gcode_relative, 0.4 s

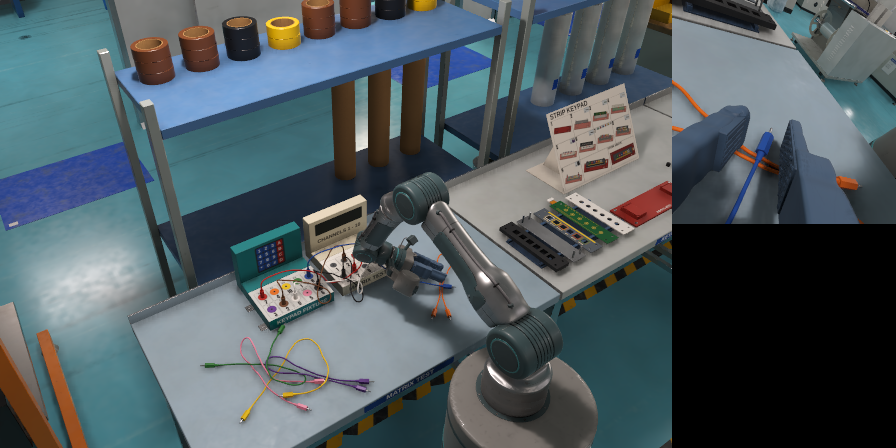R 467 -168 54, -60 -68 -42, -79 58 19, 32. Base. Camera -483 817 1347, 65 -42 -63, -57 -82 -3

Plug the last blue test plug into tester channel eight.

G91 G1 X-12.7 Y-14.6 Z-29.0 A-2.5 B0.7 C4.1 S22.7
